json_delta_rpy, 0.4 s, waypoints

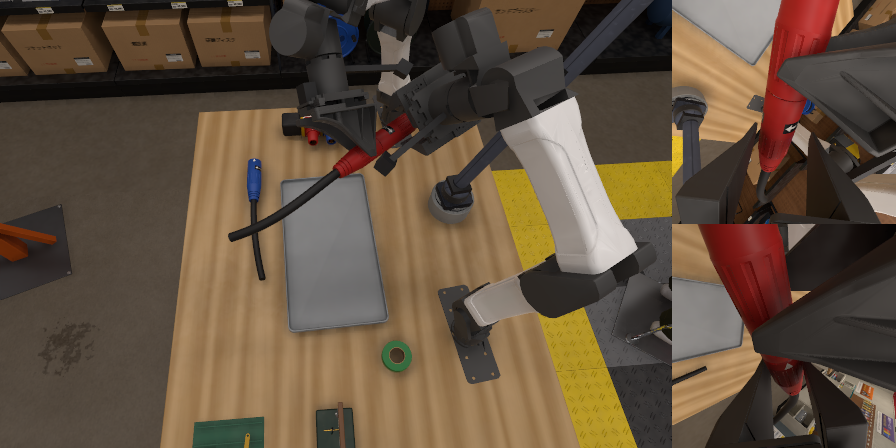R 244 52 1183, -5 77 -63, -34 58 74, 34. L 184 22 1194, 11 -63 -77, 39 -68 61, 56. Camera 378 457 1700, -10 -47 -87, -98 19 1

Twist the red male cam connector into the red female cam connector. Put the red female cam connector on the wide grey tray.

{"right": {"position": {"x": 7.1, "y": -2.4, "z": -14.8}, "rotation": {"roll": -1.8, "pitch": -4.3, "yaw": 2.6}, "grip": 0.32}, "left": {"position": {"x": -9.9, "y": 37.0, "z": 21.9}, "rotation": {"roll": -6.7, "pitch": -2.8, "yaw": 1.1}}}
